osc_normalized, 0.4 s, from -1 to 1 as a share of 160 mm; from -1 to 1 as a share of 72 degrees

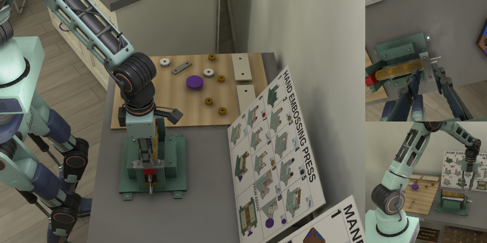R 467 -312 169, -1 1 -100, 0 -100 -1, 31. Base. Camera 575 -965 1046, -1 65 -76, 100 -2 -3

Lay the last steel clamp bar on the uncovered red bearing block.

[0.089, 0.521, 0.097, -0.001, -0.003, 0.095, 0.50, 0.000, 0.000, 0.000]
